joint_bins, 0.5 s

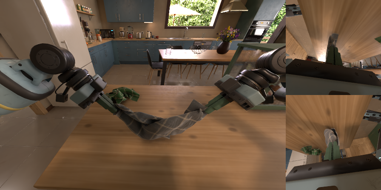R joints 107 58 -47 106 113 -93 -38, 487 -234 976, 0 59 -81, -100 0 0, 2. L joints 115 43 -58 108 107 -85 -23, 489 107 976, -1 -57 -82, 100 -1 -1, 2. Torso joints 296. Base. Head 0 35. Camera 235 0 1213, 82 0 -57, 0 -100 0

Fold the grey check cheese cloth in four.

117 122 116 108 114 138 104 4 115 120 119 109 113 135 108 0 128 128 128 128 128 128
